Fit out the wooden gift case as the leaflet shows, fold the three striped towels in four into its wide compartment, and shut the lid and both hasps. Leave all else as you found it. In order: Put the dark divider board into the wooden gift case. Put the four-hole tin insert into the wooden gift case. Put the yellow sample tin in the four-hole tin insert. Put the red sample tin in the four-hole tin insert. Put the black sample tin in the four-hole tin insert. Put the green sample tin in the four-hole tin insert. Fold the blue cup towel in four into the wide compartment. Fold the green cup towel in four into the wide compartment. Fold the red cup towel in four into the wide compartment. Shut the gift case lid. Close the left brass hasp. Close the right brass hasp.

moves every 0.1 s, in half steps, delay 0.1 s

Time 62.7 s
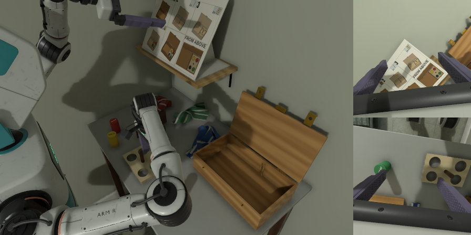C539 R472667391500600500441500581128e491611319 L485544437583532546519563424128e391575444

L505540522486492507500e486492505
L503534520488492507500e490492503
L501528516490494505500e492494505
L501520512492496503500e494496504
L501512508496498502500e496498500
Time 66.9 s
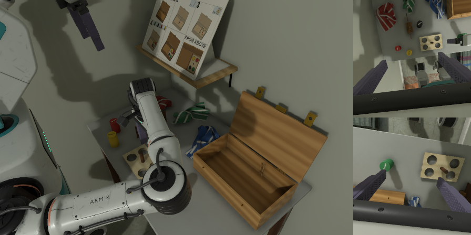C539 R472655391500600500441500581128e491598319 L425574445514598510559500419128e351545445

hold
hold
hold
B503500507
B508500521
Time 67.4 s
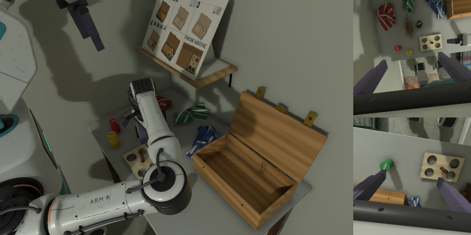C539 R472655391500600500441500581128e491598319 L425574445514598510559500419128e351545445

L500500504 B515501538
R500502504 B521501552
R498502504 B524501561
B525501564
L498500500 B525501562
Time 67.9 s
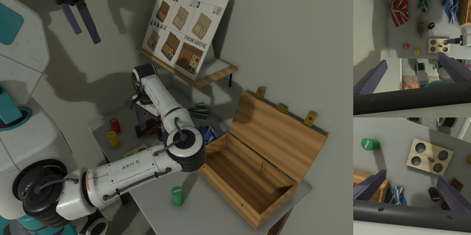C539 R470655415500600500428500569128e501598344 L415574461512598513572500431128e343545447

L498500500 B522501555
B517501544
B511501528
R500498498 L500498496 B504500512
R502498498 L504498496
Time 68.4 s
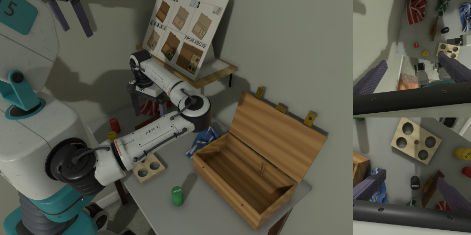C539 R465655438500600500417500556128e507598376 L403574473510599514583500444128e333545447

hold
L500500500
hold
hold
hold
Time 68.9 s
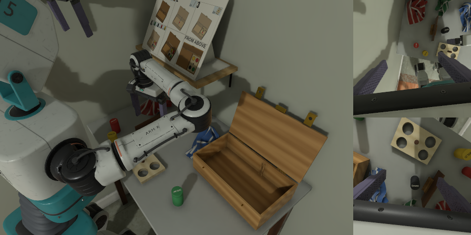C539 R465655437500600500417500556128e508598376 L403574473510599514583500444128e333545447

R499504508500502500460
R497510518500504500460
R494520530500506500460
R493528543500510500460
R490534555500514500460
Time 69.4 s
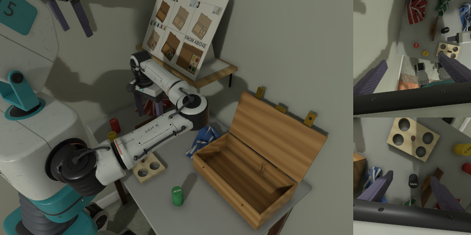C539 R464658442500600500420500559083e506599379 L403574472510598514583500444128e333545447

R488538561500514500465
R488538563502514500500
R488540565502516500500
R488540565502516500500
R488538563502514500500
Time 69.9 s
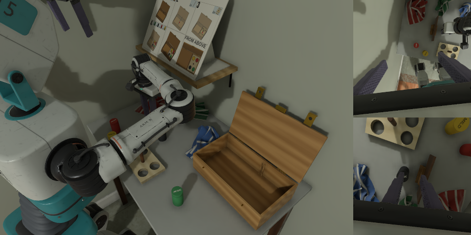C539 R461668459500600499429500570040e497604392 L403574472509598515583500444128e333545447

R490534557502512498500
R491530549502512498500
R492522537502508500500
R496512524502504500500
R499506510502502500500
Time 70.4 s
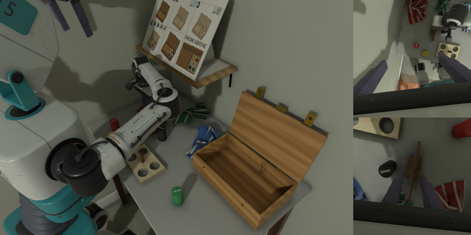C539 R458676472500600499436501577040e486608402 L403574473509598514583500444128e333545447

R500502502
hold
hold
R500504500
R500510500
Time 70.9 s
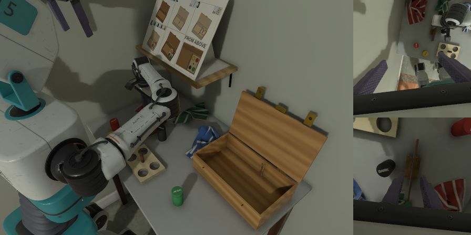C539 R458677473500600500437500578040e485609403 L403574473510598514583500444128e333545447

R500520500
R500528500
R498534500
R498538500
R500536500
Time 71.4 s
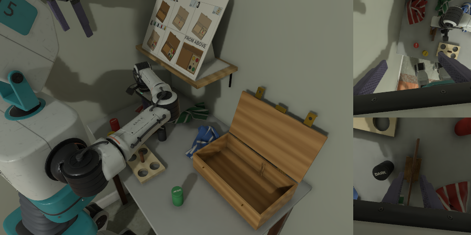C539 R458684473500600500437500578040e485612403 L403574473510598514583500444128e333545447

R500530500
R500522500
R500514502
hold
R500502500
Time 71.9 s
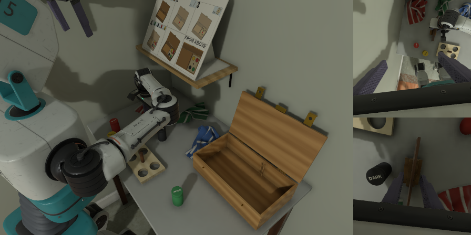C539 R458691473500600500437500578040e485616403 L403574473510598514583500444128e333545447

hold
hold
R500500500500500500460
hold
hold
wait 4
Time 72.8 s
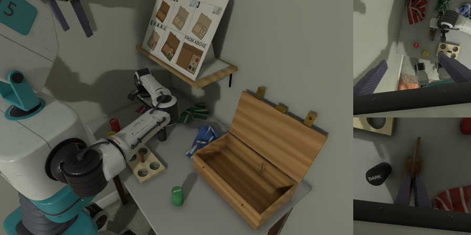C539 R458691473500600500437500578004e485616403 L403574473510598514583500444128e333545447

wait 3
R500494500
R500488500
R502478498
R502470498
R500462500
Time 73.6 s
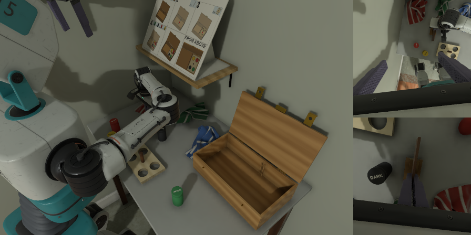C539 R458688473500600500437500578004e485615403 L403574473510599514583500444128e333545447

R498454500
R500444500
R502438496
R511440485
R520448475498502500500
